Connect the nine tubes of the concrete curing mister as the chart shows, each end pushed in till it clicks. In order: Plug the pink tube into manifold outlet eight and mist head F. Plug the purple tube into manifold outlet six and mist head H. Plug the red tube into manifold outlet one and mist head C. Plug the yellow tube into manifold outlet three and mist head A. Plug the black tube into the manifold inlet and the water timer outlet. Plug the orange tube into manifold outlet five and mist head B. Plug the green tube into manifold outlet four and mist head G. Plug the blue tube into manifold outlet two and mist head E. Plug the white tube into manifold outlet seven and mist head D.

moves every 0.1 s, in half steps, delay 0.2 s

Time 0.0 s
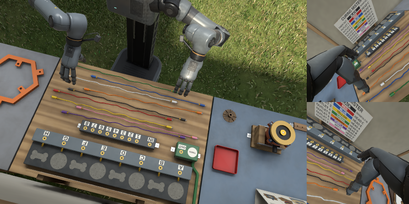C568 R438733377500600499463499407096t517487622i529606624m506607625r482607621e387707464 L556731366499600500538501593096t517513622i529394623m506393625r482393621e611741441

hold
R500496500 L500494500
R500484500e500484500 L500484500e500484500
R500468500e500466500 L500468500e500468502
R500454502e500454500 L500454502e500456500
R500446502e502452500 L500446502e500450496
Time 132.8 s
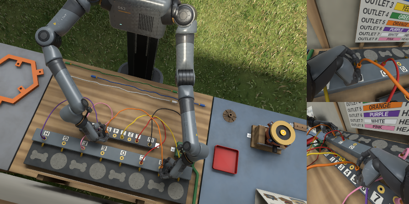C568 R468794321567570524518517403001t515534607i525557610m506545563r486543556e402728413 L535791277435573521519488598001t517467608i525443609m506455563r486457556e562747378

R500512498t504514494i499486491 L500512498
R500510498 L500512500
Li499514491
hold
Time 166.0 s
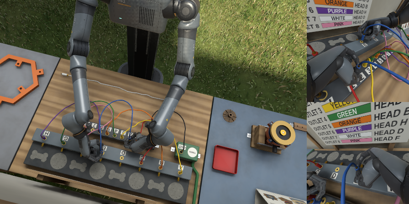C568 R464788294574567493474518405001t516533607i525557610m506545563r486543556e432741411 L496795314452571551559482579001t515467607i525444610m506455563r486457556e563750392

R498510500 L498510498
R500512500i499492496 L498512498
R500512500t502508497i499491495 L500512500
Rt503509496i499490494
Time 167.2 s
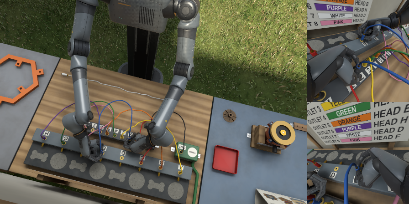C568 R464790294574567492474517405001t515533607i525557610m506545563r486543556e433741411 L495796314453571553558480579001t515467607i525444610m506455563r486457556e562749391

L500496498500500494500
L500498498500502494500t504490496i499511493
L500502500500502496500t504493498i500508495
L500506500500500498500
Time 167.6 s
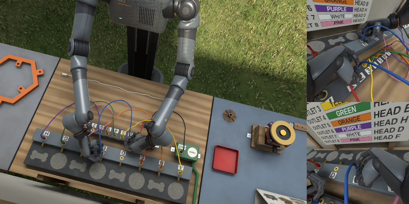C568 R464790294574567492474518405001t515533607i525556610m506545563r486543556e433741411 L496795314455572553558478579001t514467607i525444610m506455563r486457556e563749391

L500508500
L500508498
L498508498
L498508498
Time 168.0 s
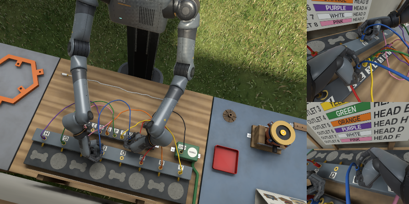C568 R464790294574567492474518405001t515533607i525556610m506545563r486543556e433741411 L496795314457573553558477578001t515467607i525444610m506455563r486457556e562749390

L500508500i499509495
L500508500t502490496i499510494
R500506498 Lt502489495i499511493
Lt503488495i499512492
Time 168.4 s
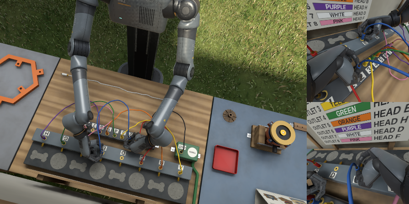C568 R464790294574567492474517405001t515533607i525556610m506545563r486543556e433741411 L496796314457573553558477578001t516468608i525444610m506455563r486457556e562749390

Lt503486494i499514491
Rt505516492i499484489 L500508498t504483492i499517489
R500508498502500500500t505518491i499482488 L500510498500500502500t504480490i498519486
R500512498i499482487 L500514498498500502500
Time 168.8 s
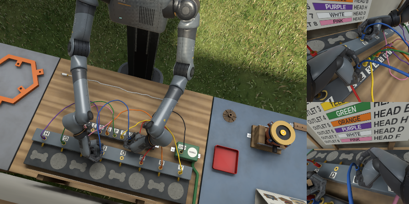C568 R464790294574567492474517405001t515533607i525556610m506545563r486543556e433741411 L496796314457573553558477578001t516467607i525444610m506455563r486457556e562749390

Rt505519491 L502514498
R498514500 Lt505480490
L502514498
R498516498 L502516498
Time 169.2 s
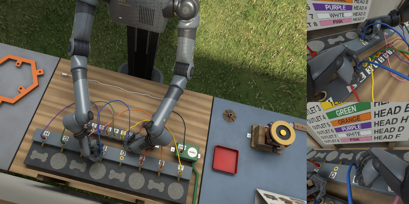C568 R464791294574567492474518405001t515533607i525557610m506545563r486543556e433741410 L495797314456573552558479579001t515467607i525444610m506455563r486457556e562749390

R500518498 L504518498
R500520500 L504520498
R498524500 L502524498
R498530498502500502500 L504528496
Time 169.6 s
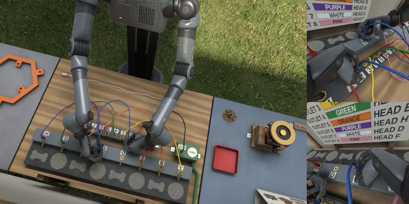C568 R464791294574567492474517405001t515533607i525557610m506545563r486543556e433741410 L495797314456573552558479579001t515467607i525444610m506455563r486457556e562749390

R498532498502500506500 L504532496498500496500
R498534498503500510500 L504534498493500491500
R498532500503500512500 L502530498491500489500
R498530500503500510500 L504530496493500491500
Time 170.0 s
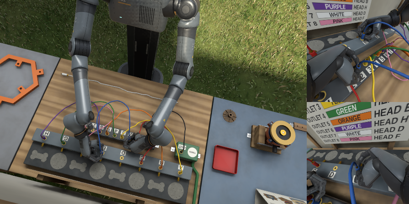C568 R464792294573568491473516405001t515533607i525557610m506545563r486543556e434741410 L495798314456574551558480579001t515467607i525444610m506455563r486457556e561749390

L504530496498500494500
R496528498
hold
hold
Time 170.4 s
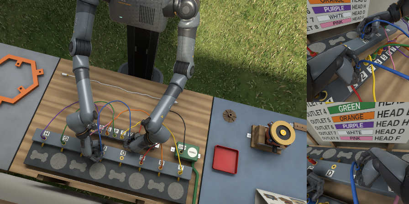C568 R465793294567574491472513405001t515534607i525557610m506545563r486543556e434741410 L496799314460580545557483581001t515467607i525444610m506455563r486457556e562750392

R496520500504500500500t503512495i499487492 L504520498t505480491i499518487
R496514500t501503499i500497498 L502512498t504487495i499510492m500501504r500501503
R498508500504500500500t500499500i500501500 L502506498t502499499i500498497m500501508r500500506
R498500500t500498500i500502500 L502500498t502505501i501491499m500499508r500502509
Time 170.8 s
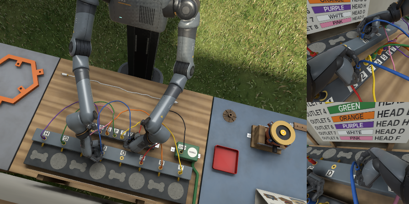C568 R465793294567574491472514405001t515533607i525557610m506545563r486543556e434741410 L496799313461580546557482580001t515467607i525444610m506455563r486457556e563750392

R496490500t500497500i500502500 L502490496t502506501i501490499m500500506r500502507
R492478499t500497500i500502500 L502480496t502506501m500500505
R486460503t501493500i501508499m500499503r500499502 L506466496t501504500i500497500r500500502
R479446513t501495501m500500506r500498506 L510452495498500500500
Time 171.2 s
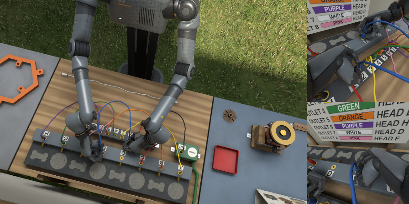C568 R464792294567574493472516405004t515531607i525559610m506545563r486543556e433742411 L496798313461580546556481580008t517471608i525437608m506455572r487460565e563751393

R468436528500500502500t501498501m500500506r500497507 L518436497496498496500t499500500
R459432545502500506500i500501500m500500506r500498506 L528428504495496492500t499498500
R454438563503500516500t501501500m500499505r500500505 L533432514491494485500
R451448575506502526500m500499504 L536438524487490479500t500499500
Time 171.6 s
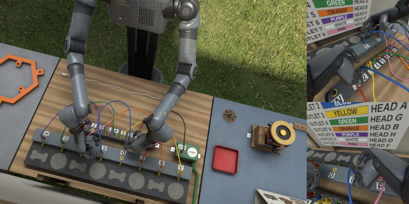C568 R459781297566574492472515405013t516526608i526566609m506545569r487540561e427744415 L498788312462581545556481581013t518475608i526434608m506456575r487460567e566750392

R451462581506502532500m500499503 L542448537486488475500
R452472585506502532500r500500501 L545458543486490475500
R452482587508502531500m500500501e448500559 L549468545486490475500
R452486587508500531500 L549476549486490475500
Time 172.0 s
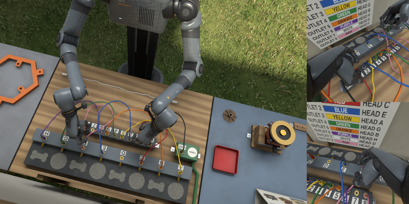C568 R448770312552585493467512406011t517527608i526566609m506544574r487540566e416747427 L507775316471589535547482586011t517473608i526434608m506456575r487460567e575751396

R452492589506500532500 L551484553486490475500
R452496589506502532500 L551490553486490475500
R452500589508502533500 L553496554486488473500
R454502589508502533500 L553502556486488473500
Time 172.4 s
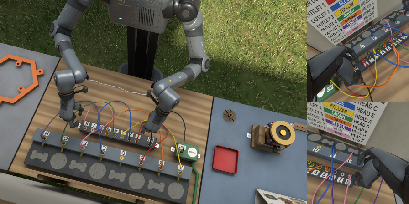C568 R436767333528596496463507407011t517527608i526566609m506544575r487540566e406747440 L520769327488597520535485592011t517473608i526434608m506456575r487460567e584753405

R454508589508502533500 L551508555486490475500
R452510589508502533500 L551512553486490475500
R452514589508502533500 L551514553486488473500
R454516589506502532500 L549518553486488473500
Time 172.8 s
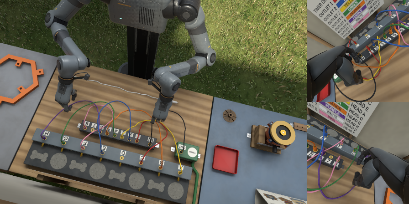C568 R426768350507600499460502408011t517527608i526566609m506544575r487540566e399746455 L530769337503599510526490596011t517473608i526434608m506456575r487460567e594753415

R454520589506502532500 L547524551486490475500
R454524589508504533500e479464575 L547528551486490475500
R456528587508504533500 L545532551486488475500
R458532585506502532500 L543536549486488475500
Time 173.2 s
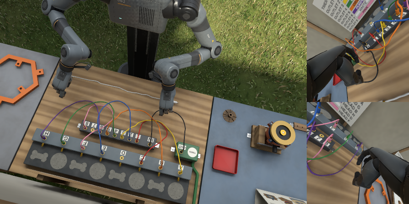C568 R415771369484599502458495409011t517527608i526566609m506544575r487540566e394741471 L541773348521598499516497599011t517473608i526434608m506456575r487460567e602752427

R460540586506502532500 L541540547486488475500
R461544584506504532500 L537544544486488475500
R467552582506504530500e499468548 L533550544486488475500
R471558576506502528500 L527554542486490475500
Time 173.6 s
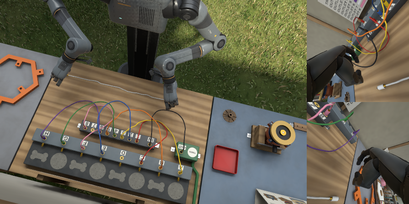C568 R405777388461592507458489410011t517527608i526566609m506544575r487540566e391732487 L551780359539591491508506600011t517473608i526434608m506456575r487460567e608748438

R480558563505502518500 L522554535491494483500
R487554547 L516550527
R494542530 L511540521
R501532518 L505528512500500500500
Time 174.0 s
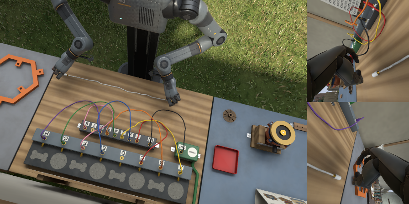C568 R398790406444582511458484411011t517527608i526566609m506544575r487540566e392727497 L558792368555582486503515599011t517473608i526434608m506456575r487460567e609747445

R501518510 L502516506
R500510504 L500508504
L500502502
hold
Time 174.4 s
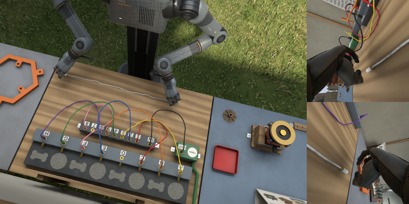C568 R398796409444582512458484411011t517527608i526566609m506544575r487540566e394727500 L560797371555582486503515599011t517473608i526434608m506456575r487460567e610746448

hold
hold
R502506502502498506500 L502508498498500494500
R502516502503496512500 L504516498495500488500e495506488
R504524502503496518500 L506522498493502482500
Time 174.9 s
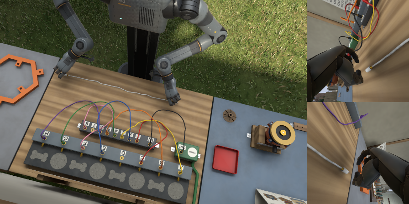C568 R398796409443582512458484410011t517527608i526566609m506544575r487540566e394727500 L560797371555582486503515599011t517473608i526434608m506456575r487460567e610746448

R504526500505496522500 L506526496493502478500
R504528500504496524500 L504530498494502476500
R502528500505496522500 L502530500494502476500
R502528500503498514500 L502526500497502486500
